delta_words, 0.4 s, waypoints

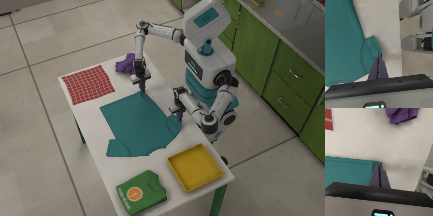R -145 1732 1590, 5 100 3, 89 -6 44, 5. L 97 1708 1319, 1 100 0, 90 -1 44, 3. Base. Camera 2557, 0 77 64, 100 1 0

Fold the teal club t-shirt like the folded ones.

R left 12 up 19 near 6 tipaway 3 tipright 4 open 1 L left 37 up 48 near 19 tipleft 1 open 3 B500500500
